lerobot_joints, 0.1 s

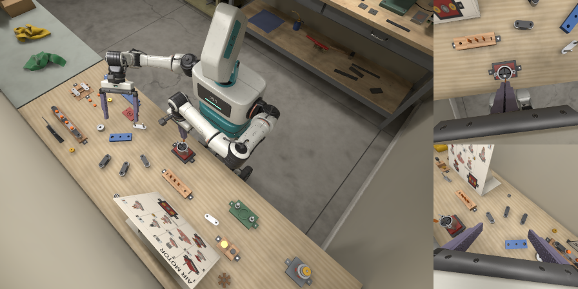R joints 72 63 -32 112 -88 97 10, 480 -272 222, 47 34 -82, 58 -81 0, 128. L joints 109 10 -80 102 -69 98 92, 334 -22 155, 0 0 -100, -5 -100 0, 2. Torso joints 287. Base. Camera 700 456 1151, -38 -29 -88, -65 76 3
{"right_j1.pos": 72.3, "right_j2.pos": 62.9, "right_j3.pos": -32.1, "right_j4.pos": 112.2, "right_j5.pos": -88.1, "right_j6.pos": 97.3, "right_j7.pos": 10.0, "right_grip.pos": 100, "left_j1.pos": 108.6, "left_j2.pos": 10.0, "left_j3.pos": -80.3, "left_j4.pos": 102.0, "left_j5.pos": -69.2, "left_j6.pos": 98.1, "left_j7.pos": 92.4, "left_grip.pos": 1, "t1.pos": 287.0, "forward.pos": 0.0, "left.pos": 0.0, "turn_left.pos": 0.0}

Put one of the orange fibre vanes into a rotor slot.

{"right_j1.pos": 72.3, "right_j2.pos": 62.9, "right_j3.pos": -32.1, "right_j4.pos": 112.2, "right_j5.pos": -88.1, "right_j6.pos": 97.2, "right_j7.pos": 10.0, "right_grip.pos": 100, "left_j1.pos": 108.2, "left_j2.pos": 10.2, "left_j3.pos": -80.6, "left_j4.pos": 102.4, "left_j5.pos": -69.7, "left_j6.pos": 97.7, "left_j7.pos": 92.4, "left_grip.pos": 0, "t1.pos": 287.0, "forward.pos": 0.0, "left.pos": 0.0, "turn_left.pos": 0.0}
